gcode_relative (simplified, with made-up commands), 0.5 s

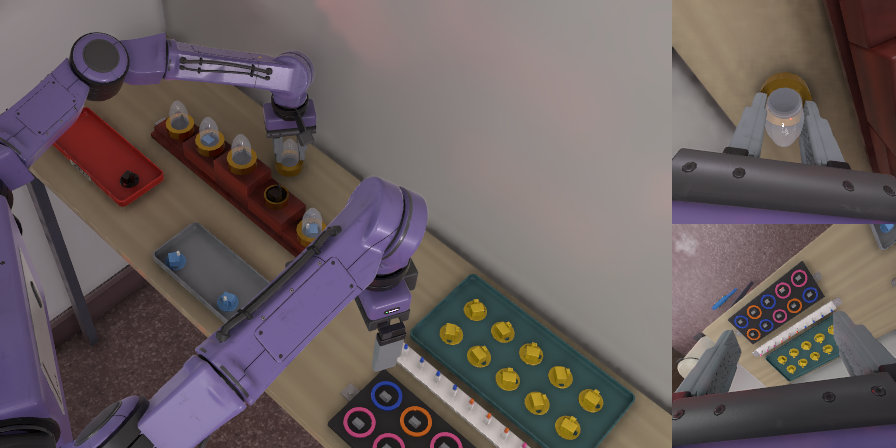R 520 -212 415, 0 0 -100, 0 100 0, 94. L 623 399 41, 0 0 -100, -99 17 0, 35. Base. Camera 260 -685 1323, 24 55 -80, 94 -35 5

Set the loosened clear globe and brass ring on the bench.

T2 G91 G1 X0.3 Y0.3 Z-2.3 A0.0 B0.0 C0.0 S31.6
